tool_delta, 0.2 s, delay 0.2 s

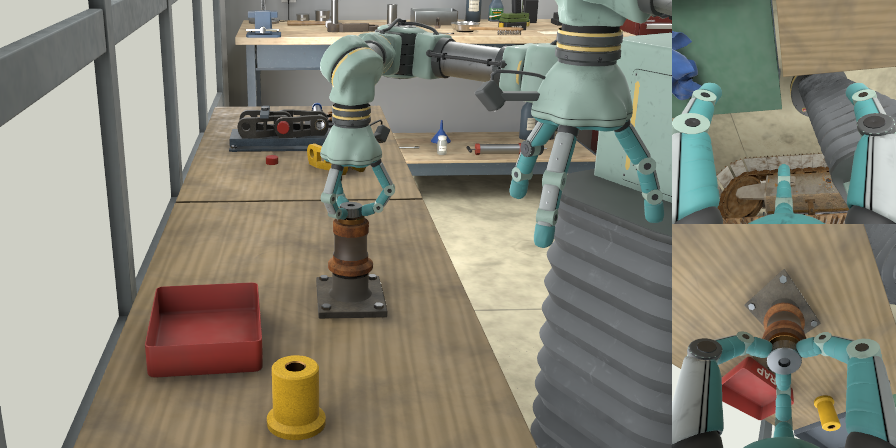R 25 448 1263, 0 100 0, 42 0 -91, 30, tips 0 -23 131, 20 12 132, -20 11 132. L 239 275 796, 0 100 0, -46 0 89, 142, tips 0 82 147, 71 -41 147, -71 -41 147. Base. Camera 1448, 0 34 94, 100 0 0

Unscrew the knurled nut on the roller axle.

R501500499500500365485t500512493i482489486m519490487 L500500500500500500500 B500500500
